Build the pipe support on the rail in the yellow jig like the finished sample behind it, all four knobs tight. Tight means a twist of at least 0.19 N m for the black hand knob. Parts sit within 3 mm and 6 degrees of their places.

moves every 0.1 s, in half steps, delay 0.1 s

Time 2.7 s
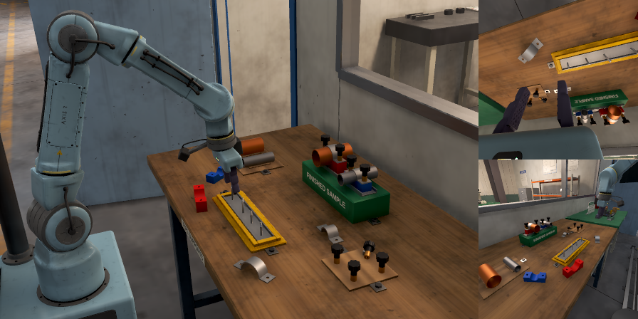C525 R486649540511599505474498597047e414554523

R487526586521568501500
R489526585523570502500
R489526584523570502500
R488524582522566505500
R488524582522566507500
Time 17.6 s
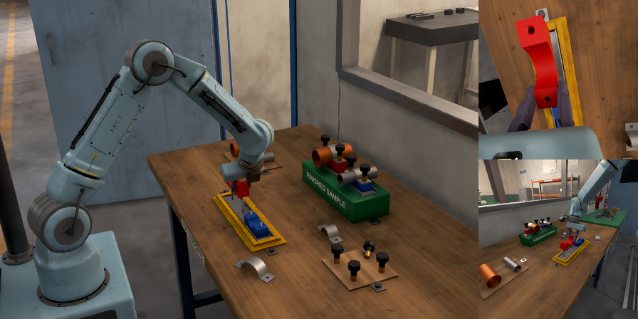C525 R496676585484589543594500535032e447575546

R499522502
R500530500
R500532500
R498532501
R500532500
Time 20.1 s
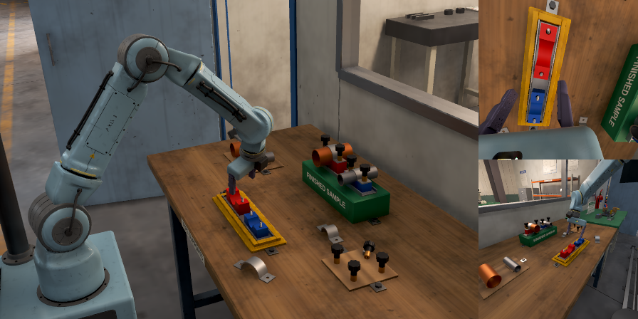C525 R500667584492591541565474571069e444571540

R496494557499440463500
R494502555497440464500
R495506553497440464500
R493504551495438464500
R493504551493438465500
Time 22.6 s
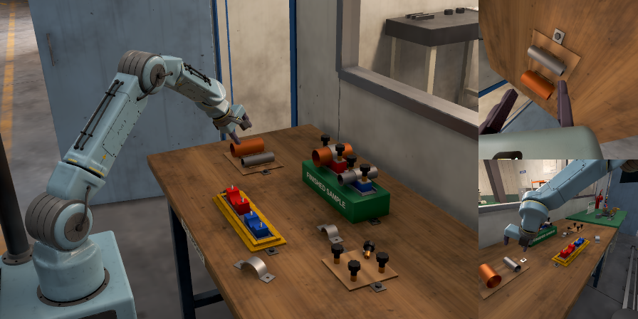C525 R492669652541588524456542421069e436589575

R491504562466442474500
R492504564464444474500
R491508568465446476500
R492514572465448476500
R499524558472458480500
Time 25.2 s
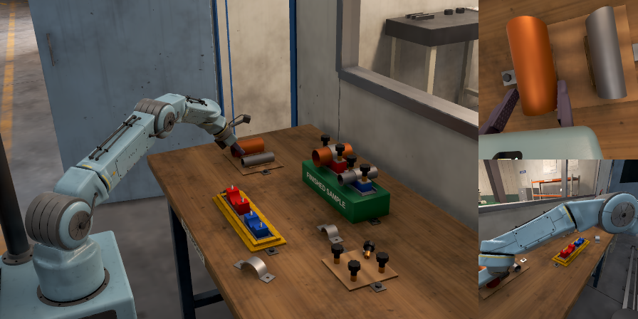C525 R494691679555581520534500406060e436626597

R500500500500500500490
R500500500500500500490
R500496500500500500490
R500486500
R500468500
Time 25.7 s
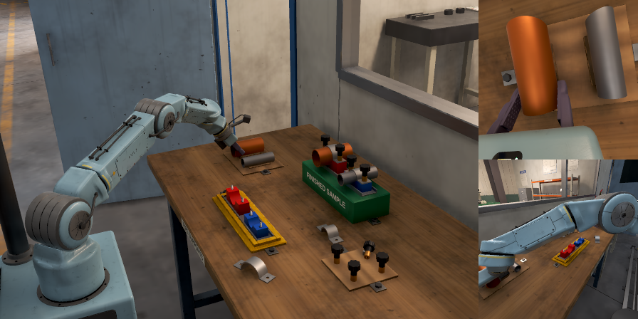C525 R494691679555581520534500406053e436626597

R500438500
R498416494
R497410472
R496420445
R496442427
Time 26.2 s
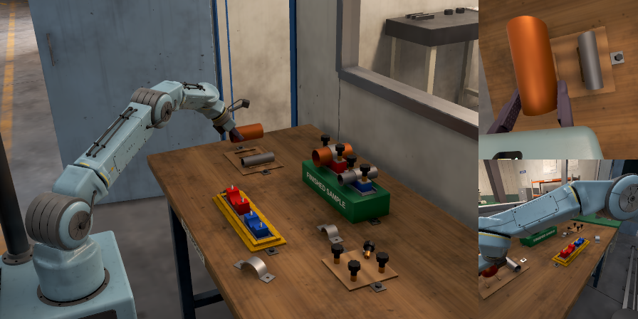C525 R494675677555581520534499406053e435615593

R493470415502502499500
R490486405
R490492399
R490496399
R492498397
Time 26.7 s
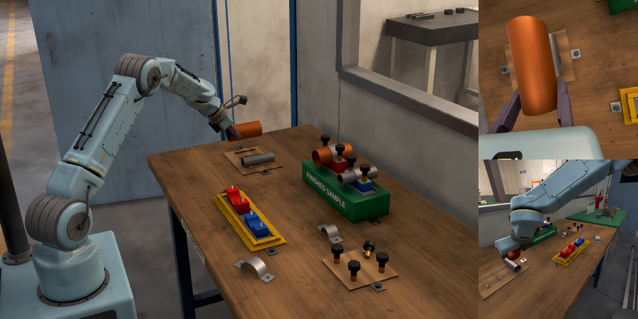C525 R492666653555581520534500406053e432588577

R489498395
R489498395
R490498397
R490498397
R490498399
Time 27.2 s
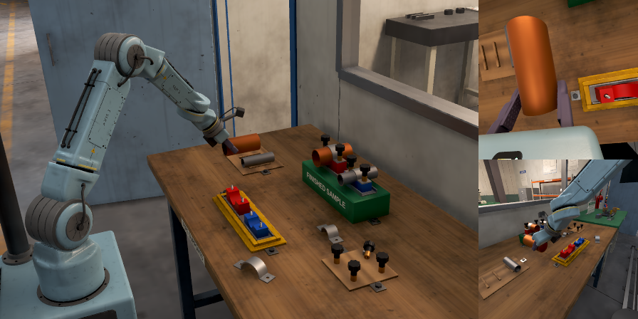C525 R489666624555581520534500406053e426573562

R490498399
R491498409
R493500423
R494500436501500498500
R495502441
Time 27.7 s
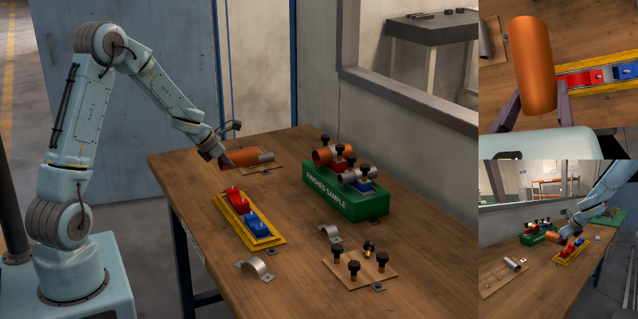C525 R487667599555581520534500406053e418564553

R494506452
R498510459500502500500
R498512461
R495512466
R498520478
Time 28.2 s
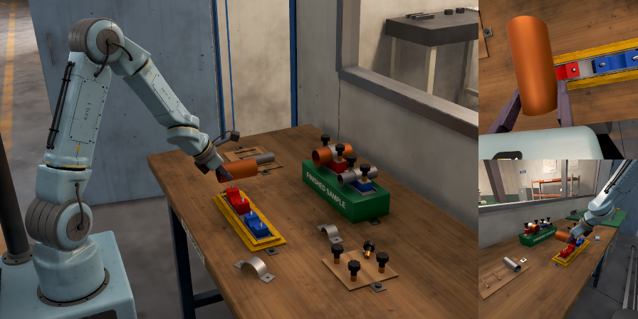C525 R486669585556581519534499406053e419562547

R498526492
R499520498
hold
R500498500
hold
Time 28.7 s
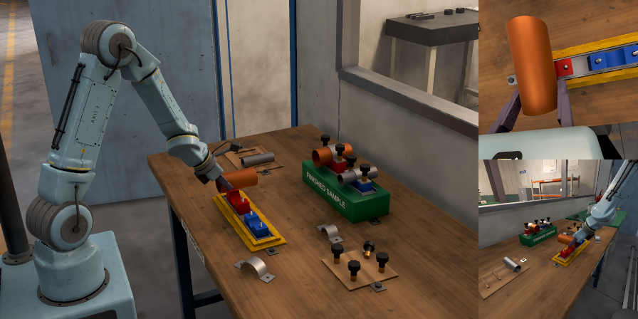C525 R485674582556581519534499406053e425563545

hold
hold
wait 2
R498520501
R498540501502498499500
R500538500
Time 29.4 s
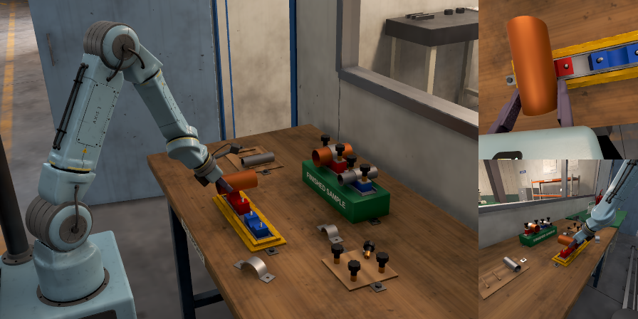C525 R485678582556581520534499406053e427564545

R499522498
R498520501
R500524500
R498518501
R498508499
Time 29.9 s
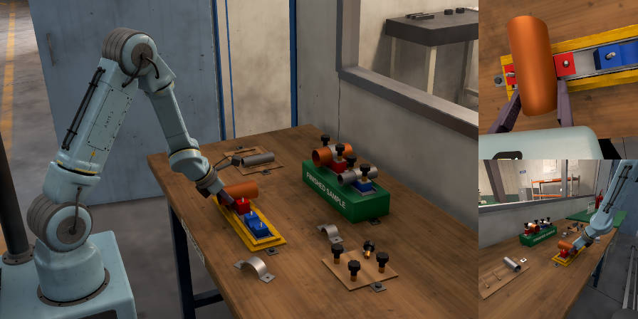C525 R485686582556581520534500406053e436569547

hold
hold
R500500500500500500511
hold
hold
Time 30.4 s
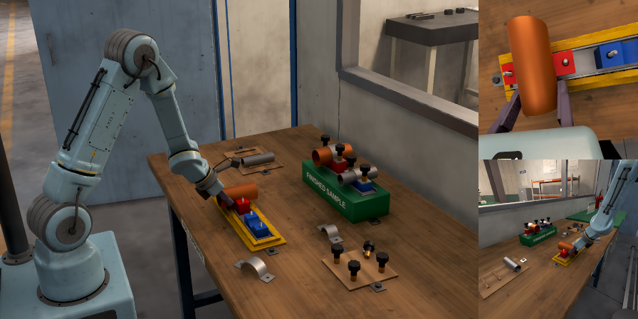C525 R485686582556581520534500406053e437570548

hold
R500496500
R497480497
R493462489500502500500
R493448467501508504500
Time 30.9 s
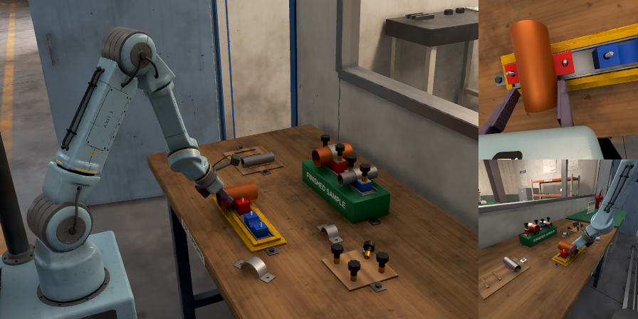C525 R485683581556580520534500406065e435569547

R497448439500518508500
R503464415501532512500
R507484409504540515500
R510498425504536514500
R505502449500526508500
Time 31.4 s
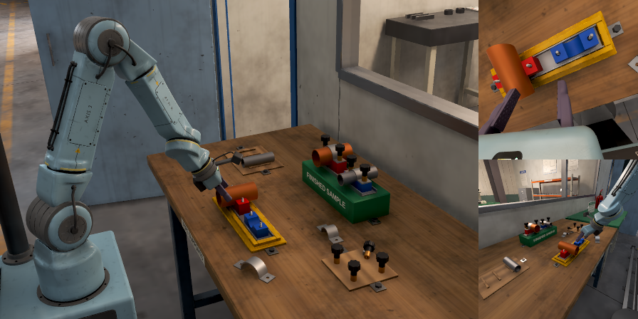C525 R485674562551586509510505401065e423560538

R503502464499520504500e485502522
R504502466499520504500e484504527
R506502466499520504500
R507502465501520504500
R507502447500530506500
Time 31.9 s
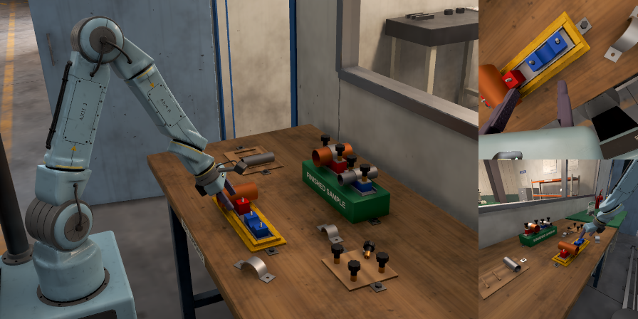C525 R487674552548588499490505401065e420560542

R509504423498546509500
R510506404498556509500
R509508400497556505500
R510512402497552503500
R512520404496546501500
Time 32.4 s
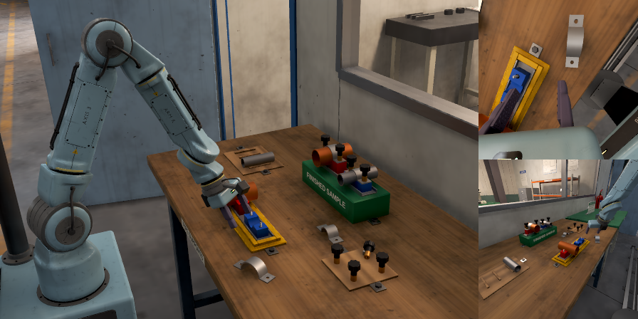C525 R489676529537590479447502415065e427560534

R513526422496532499500
R509530456496516499500
R507524486498506499500
R503514497
hold
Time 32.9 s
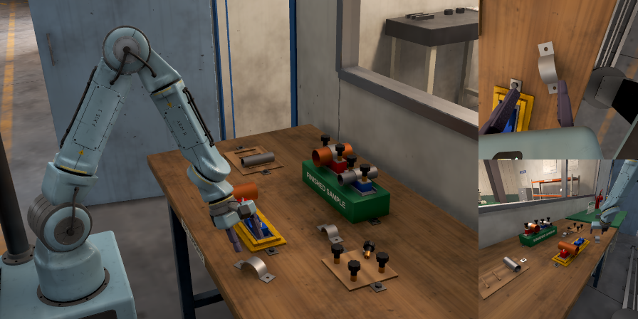C525 R492683515532590469431500428065e436565537

hold
R500500500
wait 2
R505520497502500499480e514520531
R511538495
R510538497
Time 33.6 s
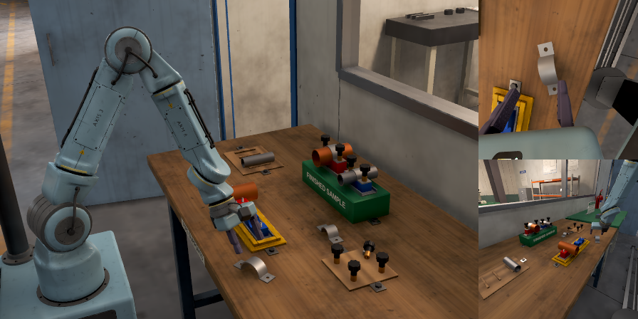C525 R492685515532590470431501428065e438568541

R505528497
R504514499
hold
hold
hold
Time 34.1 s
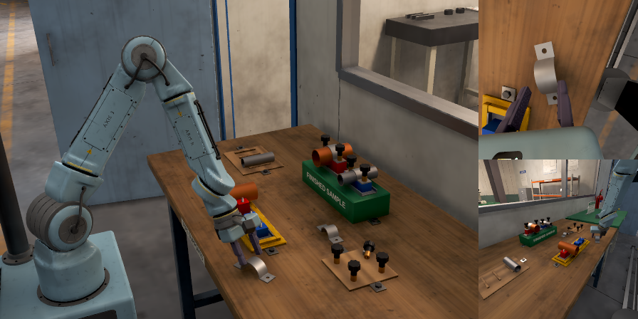C525 R494691514532590470431501428045e442575551

R500500500500500500460
R500500500500500500460
R500500500500500500460
R500500500500500500469
hold
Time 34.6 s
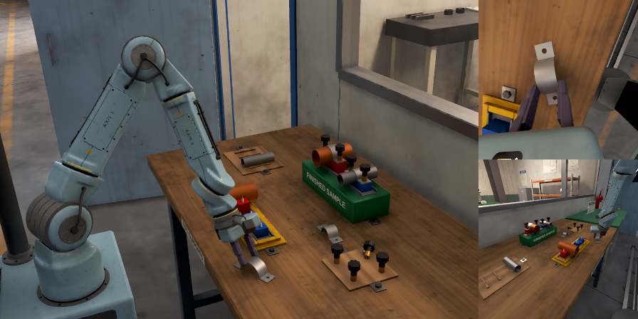C525 R494691514532590470431501428030e442575551

hold
R500498500
R500484500
R500468500504504499500
R500454500511518495500
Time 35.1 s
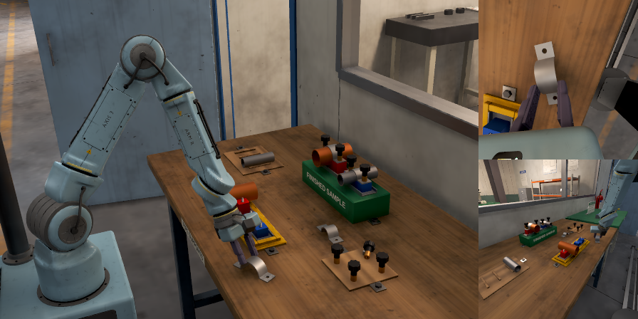C525 R494691514532590470431501428029e442573548

R498446501519534493500
R497442505525544493500
R500440515530552494500
R500444525530558494500
R501452537530562496500
